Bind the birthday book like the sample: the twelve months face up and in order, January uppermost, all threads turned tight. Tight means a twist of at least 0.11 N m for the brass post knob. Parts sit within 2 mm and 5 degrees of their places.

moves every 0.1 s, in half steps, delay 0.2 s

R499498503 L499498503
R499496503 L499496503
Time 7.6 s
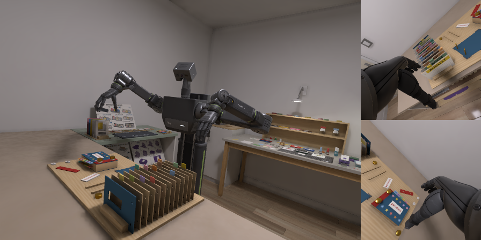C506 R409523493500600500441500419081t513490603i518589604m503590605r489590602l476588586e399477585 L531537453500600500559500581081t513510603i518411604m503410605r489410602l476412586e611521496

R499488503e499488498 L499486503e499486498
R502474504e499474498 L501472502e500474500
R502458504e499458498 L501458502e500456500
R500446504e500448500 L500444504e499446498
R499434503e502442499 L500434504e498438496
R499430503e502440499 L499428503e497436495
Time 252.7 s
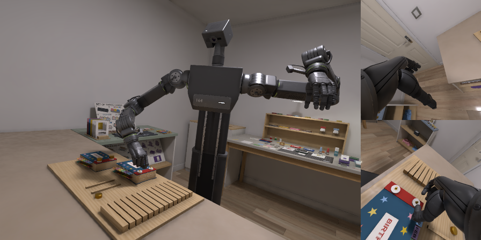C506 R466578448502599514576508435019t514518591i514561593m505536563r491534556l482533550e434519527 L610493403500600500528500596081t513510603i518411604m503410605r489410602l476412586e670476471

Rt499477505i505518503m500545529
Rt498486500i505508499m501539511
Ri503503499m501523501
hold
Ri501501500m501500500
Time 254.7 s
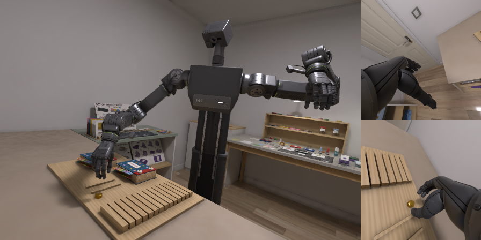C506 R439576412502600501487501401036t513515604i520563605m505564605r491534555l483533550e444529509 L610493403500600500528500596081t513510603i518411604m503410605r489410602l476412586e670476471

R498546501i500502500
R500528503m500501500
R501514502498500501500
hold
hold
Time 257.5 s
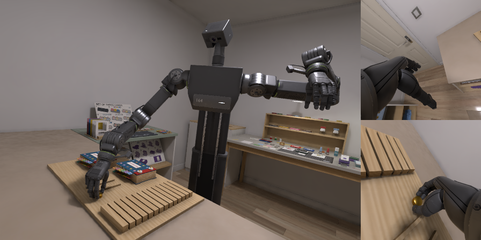C506 R437592411500600500481500402021t513522604i520556605m505556605r492534555l482533550e449532506 L610493403500600500528500596081t513510603i518411604m503410605r489410602l476412586e670476471

Rt501515495i499491498m500492497r500500498l501500498
R500494500t501515495r500500498
R500486500r500500498l500500498
R501468502r500500498l500500498
R500448503
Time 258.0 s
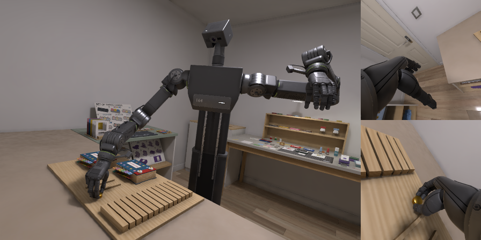C506 R437591411500600500481500402018t513525604i520555605m506555605r492534552l483533547e449532506 L610493403500600500528500596081t513510603i518411604m503410605r489410602l476412586e670476471

R500430503r500500498l500501498
R500420503500496500500
R505420509500486500500
R511428517500472500500r500501499l500501499
R522450531500448500500
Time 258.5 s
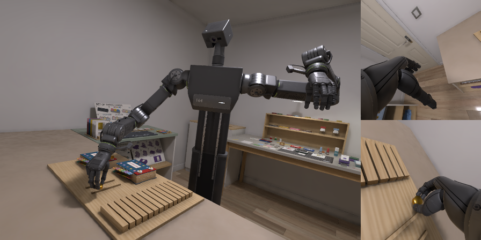C506 R438579411500600500482500402018t513525604i520555605m506555605r492534549l482534544e445529509 L610493403500600500528500596081t513510603i518411604m503410605r489410602l476412586e670476471

R530472542500428500500
R535490551502414499500
R536496553500410497500r500501499
R536498553500408497500
R539498553500408497500
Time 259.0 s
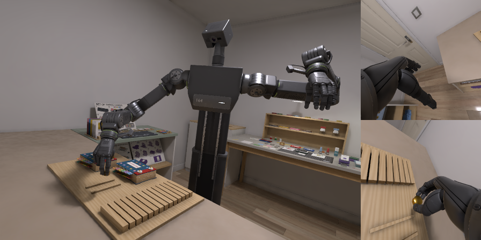C506 R443572418499600500524500403018t513525604i520555605m506555605r492535548l482535543e436521514 L610493403500600500528500596081t513510603i518411604m503410605r489410602l476412586e670476471

R539498553500408497500
R539500553500406497500
R539498553499406498500
R539498553499406498500e486476473
R539498553502406499500e479462466
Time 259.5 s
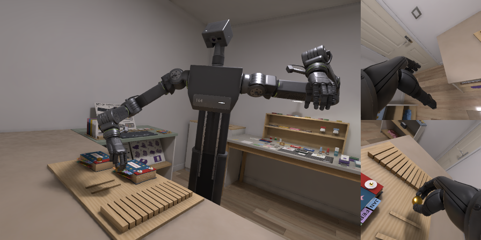C506 R451571428499600500578500438018t513525604i520555605m506555605r492535547l482535543e434518514 L610493403500600500528500596081t513510603i518411604m503410605r489410602l476412586e670476471

R538498552502408499500e477454460
R536500553502408499500e480456458
R536500553502408499500e484458457
R537500555502408499500e486456453
R538500552503412500500e487450447
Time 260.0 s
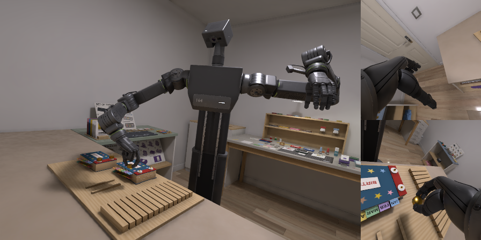C506 R459571439500600499600500499018t513525604i520555605m506555605r492535547l482535543e429510507 L610493403500600500528500596081t513510603i518411604m503410605r489410602l476412586e670476471

R529506544503426500500e492456451
R520514532502444499500e498468458
R512520521502466499500e502484470
R506520511e504494482
R502514506e503498490
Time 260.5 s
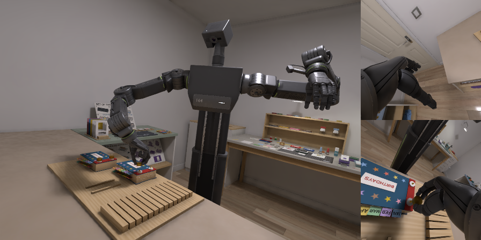C506 R465573448500600500586500550018t513525604i520555605m506555605r492535547l482535543e428502498 L610493403500600500528500596081t513510603i518411604m503410605r489410602l476412586e670476471

hold
hold
hold
hold
R500502500
R500506500e501496492
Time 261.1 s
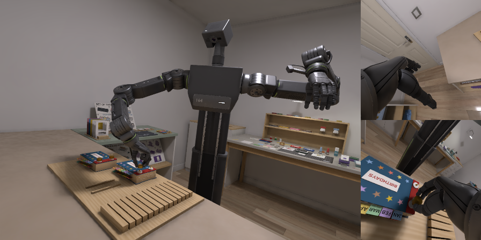C506 R466575448500600501584500554018t513525604i520555605m506555605r492535547l482535543e428502497 L610493403500600500528500596081t513510603i518411604m503410605r489410602l476412586e670476471

R500508500501500502500e501494489
R500506500e502492486
R500506500e502492486
R498508501e501494489
R498510501e501494489
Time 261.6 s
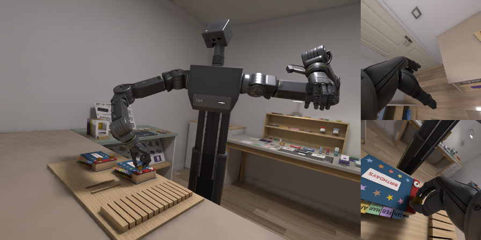C506 R466577448499600501584500554018t513525604i520555605m506555605r492535547l482535543e428501495 L610493403500600500528500596081t513510603i518411604m503410605r489410602l476412586e670476471

R500508503e501496492
Re501496494
R501502502
hold
hold
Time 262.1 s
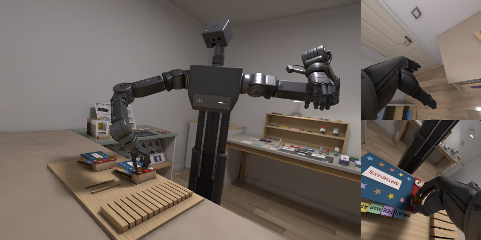C506 R465578448499600501584500554018t513524604i520555605m506555604r492535547l482535543e428500494 L610493403500600500528500596081t513510603i518411604m503410605r489410602l476412586e670476471

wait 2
R500498503499510498500e495494504
R500498503497526500500t502514495m499494498r499501499
R498500504497560500500
R498500504497594500500t502514496
R499500506497624500500e467476589
